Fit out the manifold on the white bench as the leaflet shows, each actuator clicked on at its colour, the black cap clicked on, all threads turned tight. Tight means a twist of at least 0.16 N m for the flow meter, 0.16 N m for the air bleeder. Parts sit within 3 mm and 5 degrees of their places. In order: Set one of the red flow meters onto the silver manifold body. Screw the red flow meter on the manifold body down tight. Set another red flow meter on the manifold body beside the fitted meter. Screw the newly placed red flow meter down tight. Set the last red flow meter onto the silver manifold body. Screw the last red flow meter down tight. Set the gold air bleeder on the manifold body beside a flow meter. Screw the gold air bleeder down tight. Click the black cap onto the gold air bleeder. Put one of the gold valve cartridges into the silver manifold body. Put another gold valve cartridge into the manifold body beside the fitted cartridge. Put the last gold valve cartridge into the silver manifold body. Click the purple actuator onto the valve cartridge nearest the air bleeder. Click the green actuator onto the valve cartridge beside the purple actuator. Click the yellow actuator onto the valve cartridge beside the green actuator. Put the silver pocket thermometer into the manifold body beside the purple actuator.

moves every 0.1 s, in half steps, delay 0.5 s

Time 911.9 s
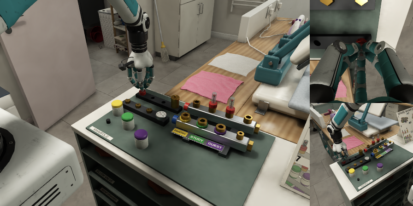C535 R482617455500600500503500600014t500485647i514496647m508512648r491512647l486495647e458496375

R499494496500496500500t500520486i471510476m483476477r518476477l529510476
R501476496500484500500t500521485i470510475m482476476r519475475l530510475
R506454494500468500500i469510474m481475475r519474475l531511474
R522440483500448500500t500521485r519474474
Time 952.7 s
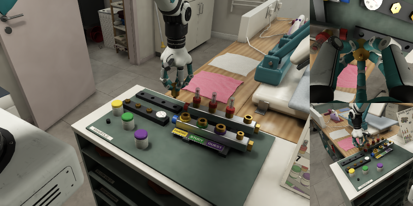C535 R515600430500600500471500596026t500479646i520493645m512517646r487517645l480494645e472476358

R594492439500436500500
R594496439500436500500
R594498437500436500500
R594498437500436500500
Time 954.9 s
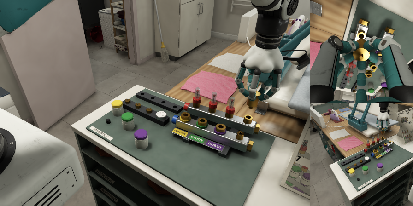C535 R571593395500600500406500466026t500479645i520493645m513517646r488517645l480494645e497485341

R499544498
R499530498
R497520497
R497514497
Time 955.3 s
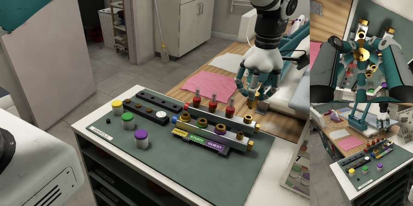C535 R571594395500600500406500466026t500479645i520493645m513517646r488517645l480494645e497485341

R497508499
hold
Rt500522487i474510483m483474479r517477482
hold
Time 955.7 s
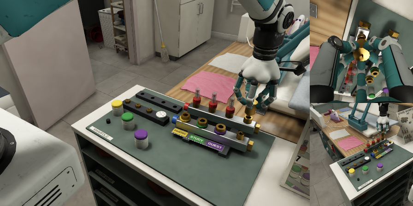C535 R571603395500600500406500466026t500479645i520493645m513517646r488517645l480494645e499489343

R497502499500506500500
R497500499500544500500
R497498499500584500500
R497498499502604499500
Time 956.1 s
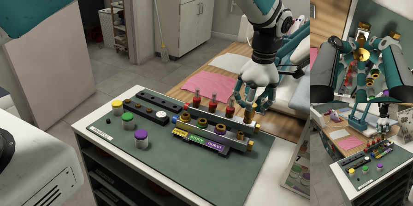C535 R571604395500600500406500466026t500479645i520493645m513517646r488517645l480494645e499490343

R497498499502608499500
R499498498501610502500
R499498498501610502500t500521487i475510483r515477483l527507482
R497498499500608500500
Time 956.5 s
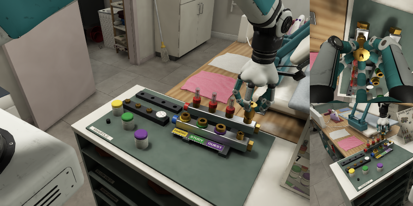C535 R571604395500600500400500496026t500479645i520493645m513517646r488517645l480494645e499490343

R497498499500608500500
R498498501500608500500
R497498499500608500500
R497498499502608499500
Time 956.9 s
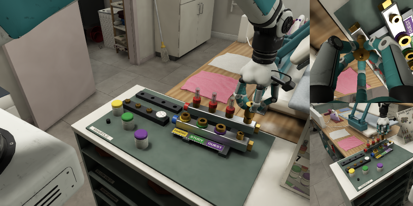C535 R571604395500600500428500570026t500479645i520493645m513517646r488517645l480494645e499490343

R499498498502608499500
R499498498500608500500
R498498501500608500500
R498498501500608500500
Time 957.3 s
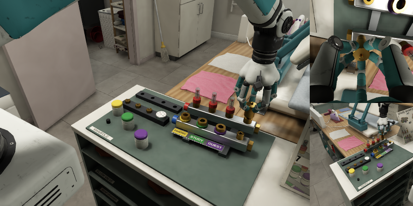C535 R571604395500600500489500599026t500479645i520493645m513517646r488517645l480494645e499490343

R497498499500608500500
R499498498500608500500
R499498498502610499500
R497498499501610497500
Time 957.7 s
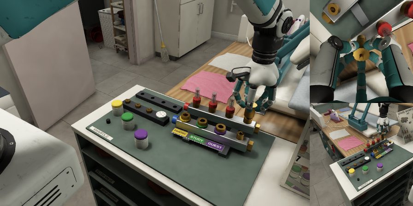C535 R571604395500600500564500577026t500479645i520493645m513517646r488517645l480494645e499490343

R497498499500608500500
R498498501500608500500
R499498498500608500500
R499498498500608500500
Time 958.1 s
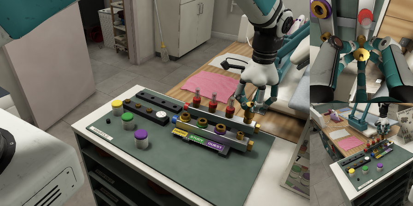C535 R571604395500600500600500498026t500479645i520493645m513517646r488517645l480494645e499490343

R497498499500608500500
R497498499500608500500
R497498499500608500500
R497498499500608500500
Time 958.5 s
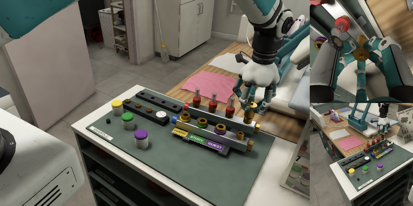C535 R571604395500600500568500427026t500479645i520493645m513517646r488517645l480494645e499490343

R497498499500608500500
R497496499500588500500t500513493i485506492m489485490r510487491l516505491
R497494499500548500500t500501499i498501499m499498499r501499499l502500499
Rt500499500i501500500m501500500r499500500l499500500
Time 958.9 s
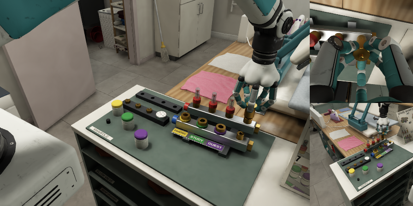C535 R571604395500600500505500400026t500479645i520493645m513517646r488517645l480494645e499490343

R499494498r499500500
Rt500500499m500500499r499500500
Rt500500499i500500499m500500499l500500499
Rt500496499i503499499m502503499r498503499l497498499
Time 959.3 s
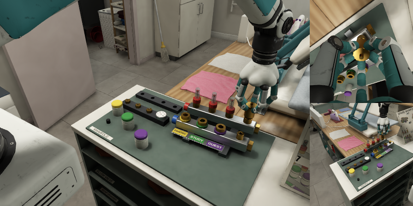C535 R571604395500600500439500421028t500478646i521493645m513518646r488518645l479494645e499490343

Rt500494500i506498500m503505500r496505500l494497500
R497498499500472500500t500494501i506498501m503505501l494497501
R497498499500430500500i504499501r498503501l496499501
R497498499500402500500r499501501l498500501
R499498498500392500500
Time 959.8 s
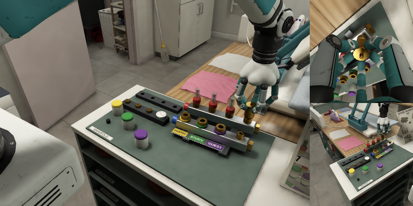C535 R571604395500600500439500421033t500476645i523492645m515519646r486520646l477493645e499490343

R497498499500392500500i500500501l499500501
R497498499500392500500
R497498499500392500500
R499498498500392500500
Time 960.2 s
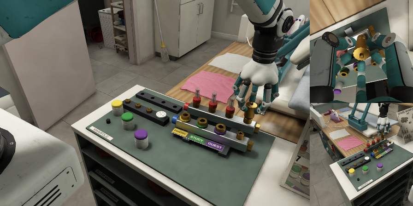C535 R571603395500600500477500403044t500470646i528491646m518524646r483524646l472491646e499490343

R499498498502392499500
R499498498502392499500
R499498498500392500500
R497498499500392500500
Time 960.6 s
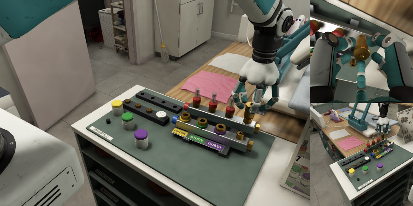C535 R571603395500600500554500416044t500470646i528491647m518524647r482524646l471491647e499490343

R497498499500392500500
R499498498500392500500
R499498498500392500500
R497498499500392500500
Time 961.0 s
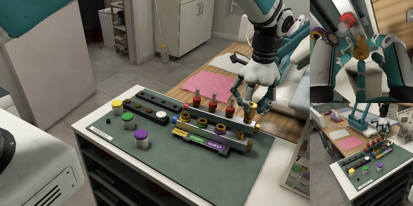C535 R571603395500600500598500480044t500470646i528491647m518524647r482524646l471491647e499490343

R497498499500392500500
R497498499500392500500
R499498498500392500500
R499498498499392498500
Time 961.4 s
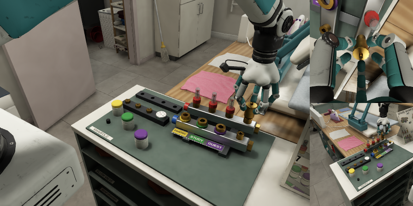C535 R571603395500600500588500548044t500470646i528491647m518524647r482524646l471491647e499490343

R499498498499392498500
R497498499500392500500
R497498499500392500500
R497498499500392500500
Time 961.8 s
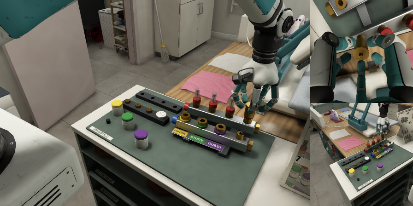C535 R571603395499600500517500599044t500470646i528491647m518524647r482524646l471491647e499490343

R497498499500392500500t500502501i497501500m498498500r502498500l503501500
R499498498500392500500t500504501i495502500m497496500r503496500l505502500
R499498498500392500500t500504500i495502500
R499498498500392500500t500506500i495502500m497496500r503496500l505502500
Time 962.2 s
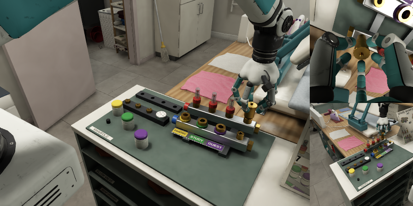C535 R571604395500600500441500581044t500470646i528491647m518524647r482524646l471491647e499490343

R497498499500400500500t500503500i498500500r501498500l503501500
R497498499500436500500t500508497i489503495m494491496r506491496l510503496
Rt500514492i479507487m488483488r512483488l520506488
Rt500510494i485505491m491488492r509488492l514504492
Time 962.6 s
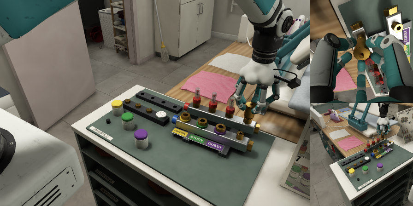C535 R571603395500600500401500514037t500473647i524492647m516521647r485521647l475492647e499490343

R499498498502508499500t500507496i488503494m494491494r506492495l510504494
R499496498502544499500t500509495i485504492m492489493r508489493l513505493
R499496498500584500500t500511494i482505490m490486491r510486491l516505491
R499498498500604500500t500513493i480507488m488484489r511484489l519505489
